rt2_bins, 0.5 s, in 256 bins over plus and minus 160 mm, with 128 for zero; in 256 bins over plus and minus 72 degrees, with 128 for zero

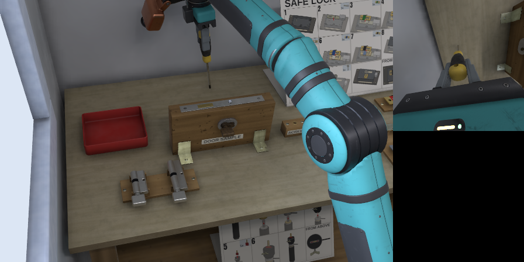R 822 -440 166, -7 -9 -99, -74 67 0, 32. Base. Camera 307 473 800, 37 -64 -68, -86 -52 2

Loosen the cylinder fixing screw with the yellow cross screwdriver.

0 128 128 128 132 125 128 192 128 128 128
